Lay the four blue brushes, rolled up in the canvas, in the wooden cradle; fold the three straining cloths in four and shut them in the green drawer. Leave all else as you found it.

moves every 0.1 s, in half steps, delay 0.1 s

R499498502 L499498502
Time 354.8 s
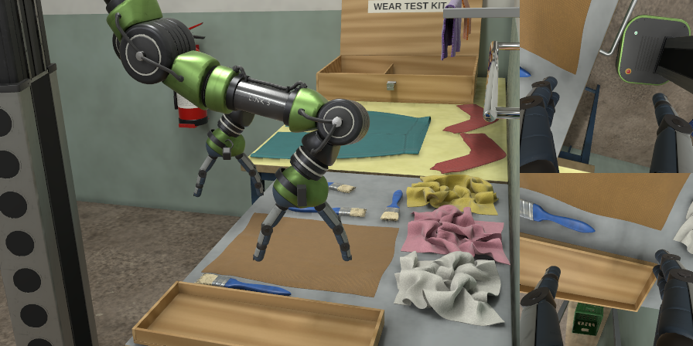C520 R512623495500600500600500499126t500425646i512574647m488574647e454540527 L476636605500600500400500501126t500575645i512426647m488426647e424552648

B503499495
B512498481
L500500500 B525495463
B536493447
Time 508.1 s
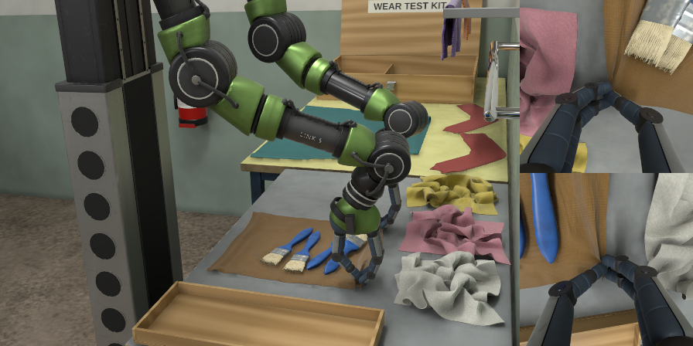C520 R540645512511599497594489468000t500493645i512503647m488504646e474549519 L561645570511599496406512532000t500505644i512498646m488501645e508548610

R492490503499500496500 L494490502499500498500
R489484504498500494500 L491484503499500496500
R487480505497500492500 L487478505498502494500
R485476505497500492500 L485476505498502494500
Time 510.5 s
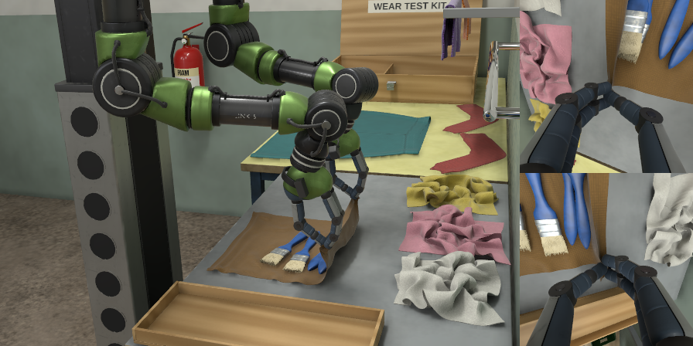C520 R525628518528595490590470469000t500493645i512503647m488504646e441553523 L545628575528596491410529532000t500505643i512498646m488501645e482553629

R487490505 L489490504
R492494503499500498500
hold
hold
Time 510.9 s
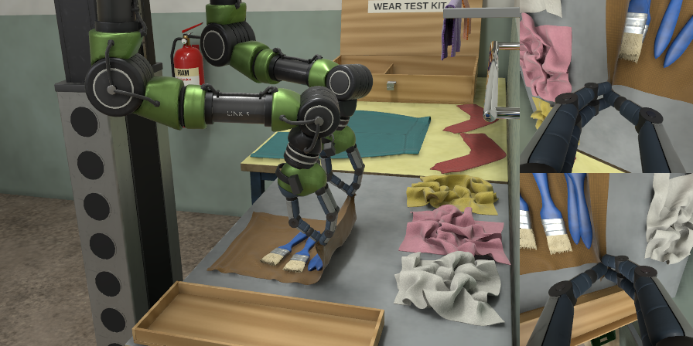C520 R523627518529595490590469469000t500493645i512503647m488504646e438553523 L544627575529595490410531532000t500505643i512498646m488501645e479553631

hold
hold
hold
hold
L497498503
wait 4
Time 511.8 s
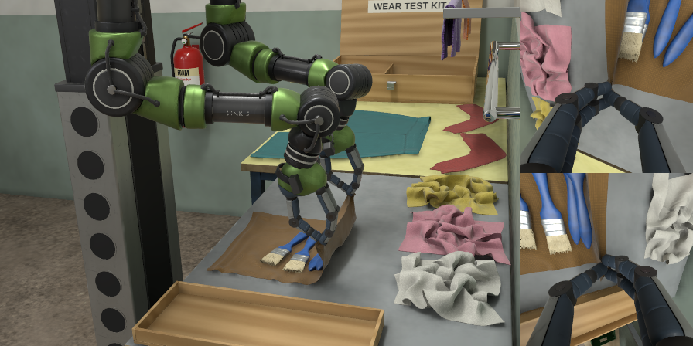C520 R523627518529595490590469469000t500493645i512503647m488504646e438553523 L544627576529595490410530532000t500505643i512498646m488501645e479553631

R494496502499500498500 L494496502499500498500
R491494503 L492494503
R487490505499500496500 L487490505499500496500
R483488506 L485488505499500496500
R481486507499500496500 L481486507499500496500
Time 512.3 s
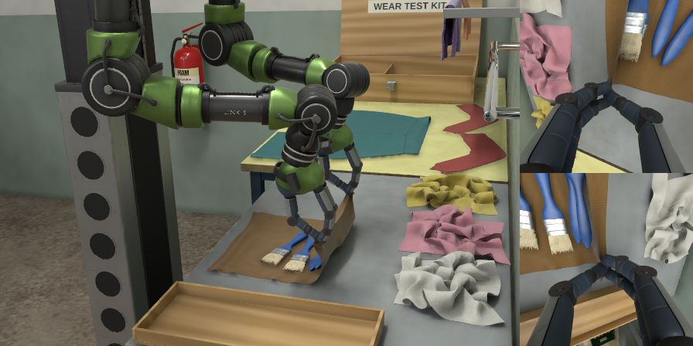C520 R522626519531595489589468469000t500493645i512503647m488504646e436552523 L543626576530595490410532531000t500505643i512498646m488501645e478553632

R481486507499500496500 L481486507499500496500
R481486507499500496500 L481486507499500496500
R481486507499500496500 L481486507498500494500
R481484507499500496500 L481486507
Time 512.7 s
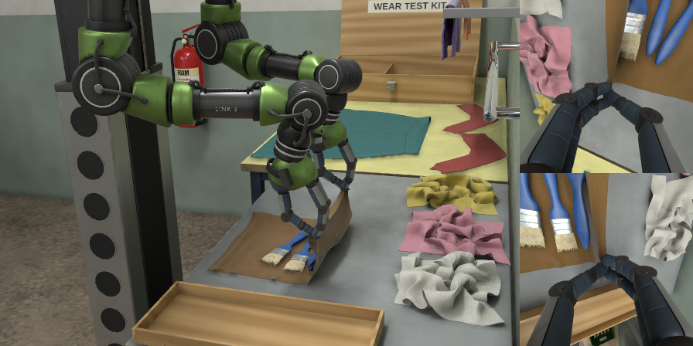C520 R519624520532594489589466469000t500493645i512503647m488504646e432552523 L540624577532594489411534531000t500505643i512498646m488501645e475552635

R481484507499500496500 L481486507498500494500
R481484507499500496500 L481484507
R481484507499500496500 L481486507499500496500
R481486507499500496500 L481484507499500496500
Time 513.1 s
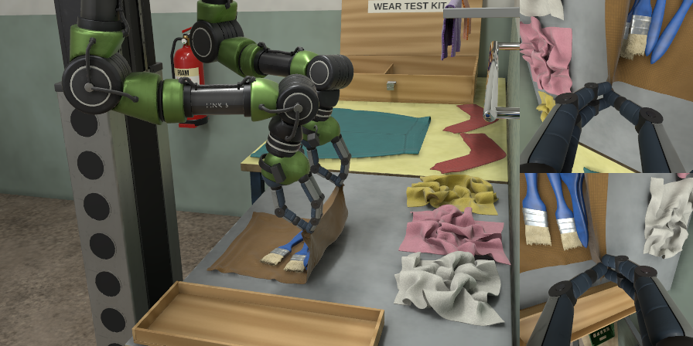C520 R517622520534593488588464470000t500493645i512503647m488504646e428551523 L537621578534593488412536531000t500505643i512498646m488501645e472552638

R481486507499500496500 L481486507499500496500
R481486507499500496500 L481486507499500496500
R481484507499500496500 L481486507499500496500
R481486507499500496500 L481486507498500494500
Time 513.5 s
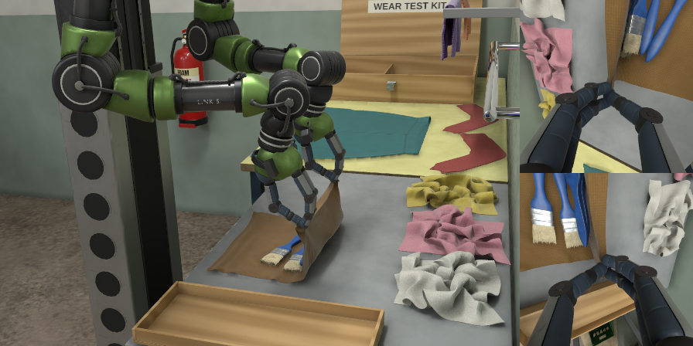C520 R514619521536592487587462470000t500493645i512503647m488504646e424550523 L535619579536592488413538531000t500505643i512498646m488501645e470551641

R483484506498500494500 L482486508
R481486507 L483484506498500494500
R481486507499500496500 L483486506
R483486506499500496500 L483486506499500496500
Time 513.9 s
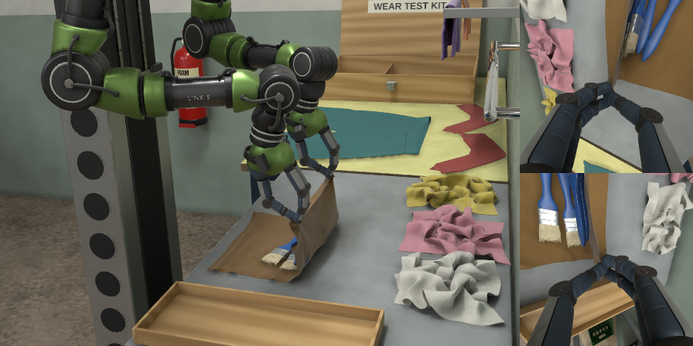C520 R511617522538591487586459470000t500493645i512503647m488504646e420549522 L532617580539591487414541530000t500505643i512498646m488501645e468550644

R485488505 L485488505
R489490504 L487490505497500497500
R491492503499500498500 L491492503
hold
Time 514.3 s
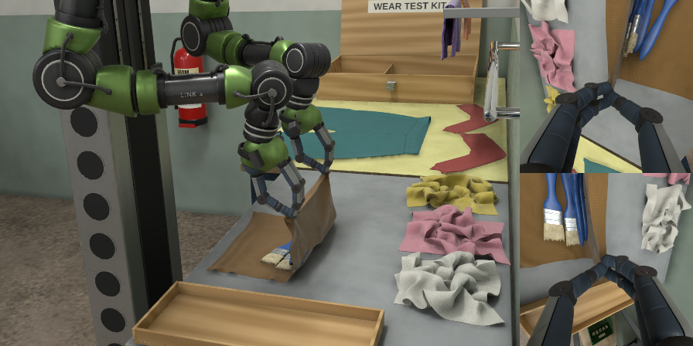C520 R509615523540591486586458470000t500493645i512503647m488504646e417548521 L530615580540591486414542530000t500505643i512498646m488501645e466549647

hold
hold
L498500501
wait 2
R494500502 L494500502
R489500504 L489500504
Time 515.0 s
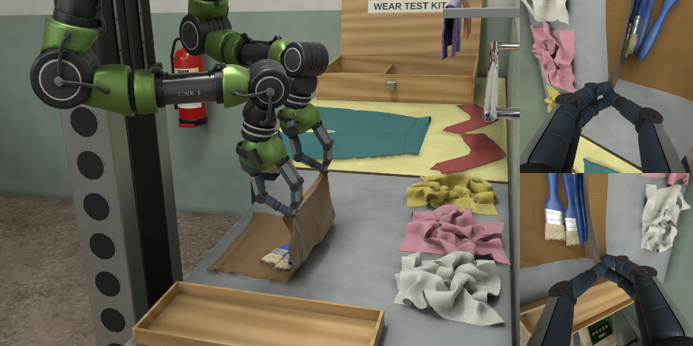C520 R509615523540591486586458470000t500493645i512503647m488504646e416548521 L529615581540590486415543530000t500505643i512498646m488501645e465549648

R482502508 L481502507
R476502510 L476504510
R472504510 L472504512
R468504511 L472504512
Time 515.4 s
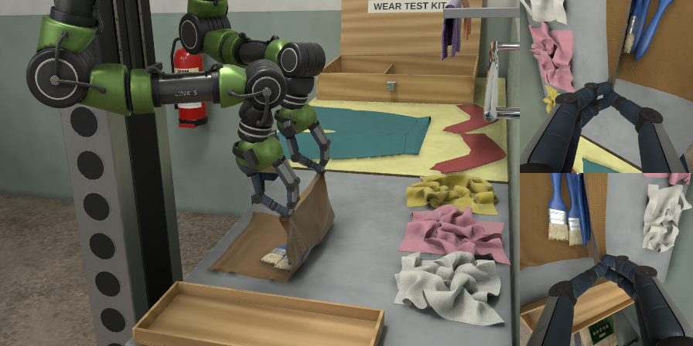C520 R506615524540591486586458470000t500493645i512503647m488504646e414547520 L527615581540590486415543530000t500505643i512498646m488501645e465548650

R468504511 L472504510
R470504511 L470504511503500501500
R470504511 L472506510
R472506510 L472506510
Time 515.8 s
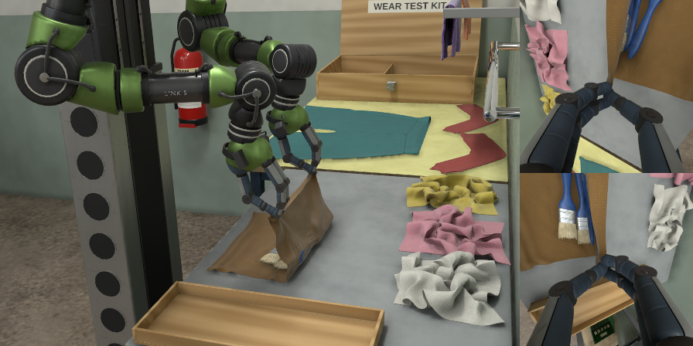C520 R502616526540591486586458471000t500493645i512503647m488504646e410545518 L523616583540590486415543530000t500505643i512498646m488501645e463547654

R472508510 L472508512
R472510510 L472510512
R472512510 L474512509
R472512510 L474514509
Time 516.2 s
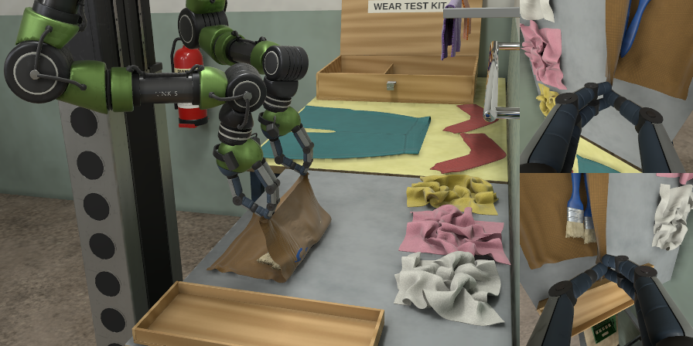C520 R497617527540591486586458470000t500493645i512503647m488504646e407543516 L518617585540591487415542530000t500505643i512498646m488501645e463546657

R474516509503502501500 L475516509501500502500
R475516509 L477516508
R477518508501500504500 L479518507501500504500
R477520508501500504500 L479520507
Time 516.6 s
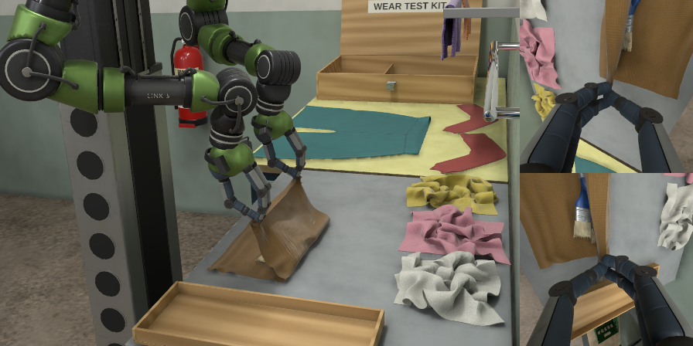C520 R493619529540591486586458470000t500493645i512503647m488504646e404542513 L514620586540591487414542530000t500505643i512498646m488501645e464545660

R479522507 L479522507501500504500
R479522507501500504500 L482522508501500504500
R481522507 L484522508
R482522508501500504500 L483524506499500504500
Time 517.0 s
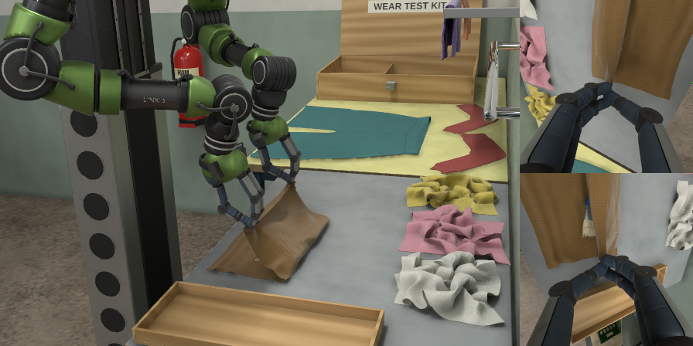C520 R489623530538592487586460470000t500493645i512503647m488504646e403541511 L511623587538592488414540530000t500505643i512498646m488501645e464544662

R484524508 L483526506
R483526506501500504500 L485526505501502504500
R485526505501500504500 L487526505501502504500
R487526505501500504500 L487526505502500506500
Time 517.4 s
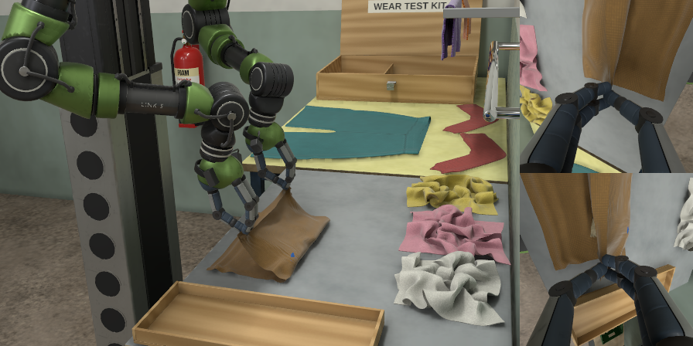C520 R487627531536592487587461469000t500493645i512503647m488504646e403541510 L508627588536592488413538530000t500505643i512498646m488501645e465544662

R489528504502500506500 L489526504502500506500
R491528503502500506500 L491528503502500506500
R491530503503500508500 L494528502502500506500
R492530503 L496530501502500506500
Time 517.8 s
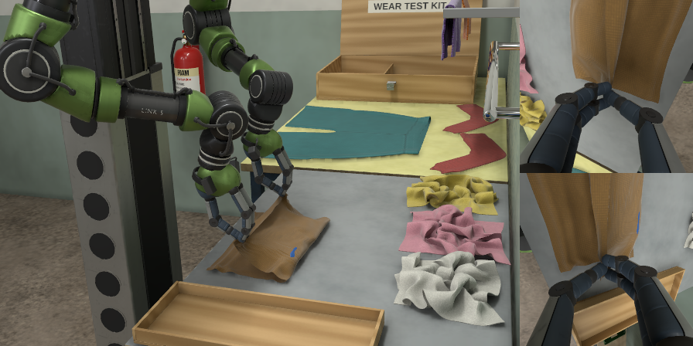C520 R485631532534593488588464469000t500493645i512503647m488504646e405542510 L506631589534593489412536531000t500505643i512498646m488501645e465545662

R494528502502500506500 L498526501502500506500
R498524501502500506500 L498524501502500506500
R498520501 L498520501
R498514501501500504500 L499516503501500504500
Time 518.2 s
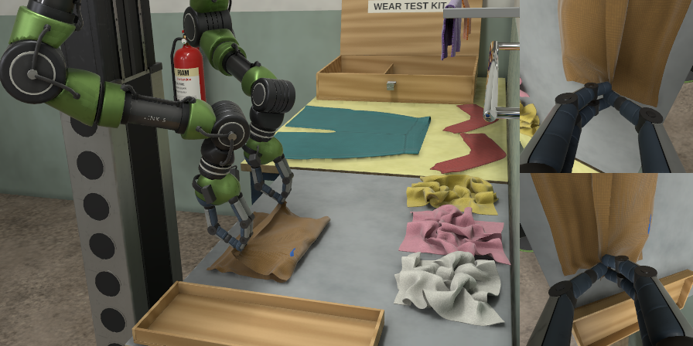C520 R484636532531594489589467469000t500493645i512503647m488504646e406543511 L506635589531595489411533532000t500505643i512498646m488501645e466546659

hold
hold
R500502500
hold
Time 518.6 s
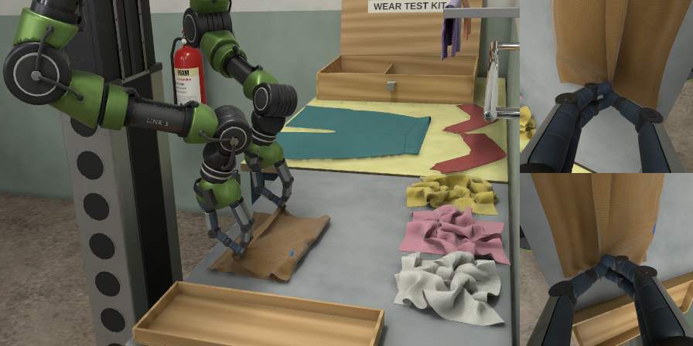C520 R484637532529595490590469468000t500493645i512503647m488504646e407543512 L506638589529595490410531532000t500505643i512498646m488501645e466546658

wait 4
L502500499
R500500500
hold
hold
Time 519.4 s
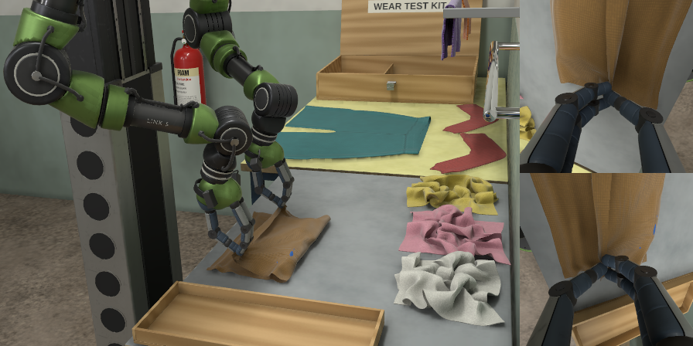C520 R484638532529595490590469468000t500493645i512503647m488504646e407543512 L506638589529595490410531532000t500505643i512498646m488501645e466546658

R500504500501500504500 L502504499501500504500
R502506499502500506500 L503508497502500506500
R504512499505500509500 L505512496503500509500
R504514499506500513500 L507516495505500513500
R503518497505498515500 L508520497506500517500
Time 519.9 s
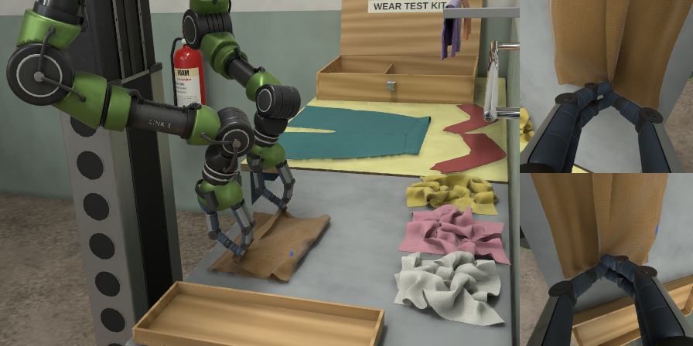C520 R484639532527596490590471468000t500493645i512503647m488504646e409544513 L506639589527596491410529532000t500505643i512498646m488501645e466547656

R503520497506498517500 L509520495506500517500
R506520498506498517500 L509520497506498517500
R506520498506500517500 L511518496506498517500
R508516497505500515500 L511516496505500515500
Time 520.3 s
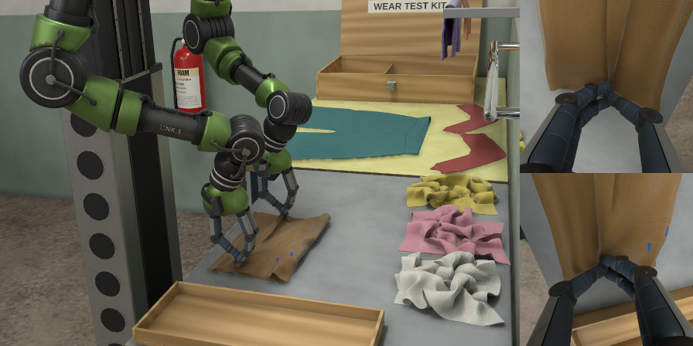C520 R484642532519598494593480468000t500493645i512503647m488504646e413546517 L508642588518598494407519532000t500505643i512498646m488501645e467549650

R508514497505500515500 L511514496505500513500
R508510497505500513500 L509510497504500511500
R506508498503500509500 L508508497503500509500
hold
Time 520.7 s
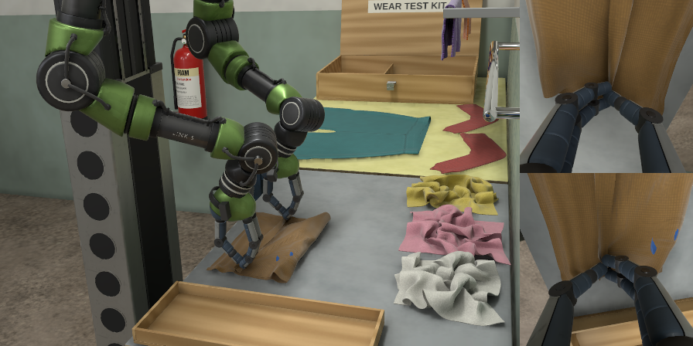C520 R485644532511599497594489468000t500493645i512503647m488504646e419549520 L509644588511599496406511533000t500505643i512498646m488501645e470551644

hold
hold
hold
Rt500519490i500486492m500486493 Lt500485491i500512493m500511493
R500500500t500506496i500498497m500497497 Lt500497497i500501498m500499498
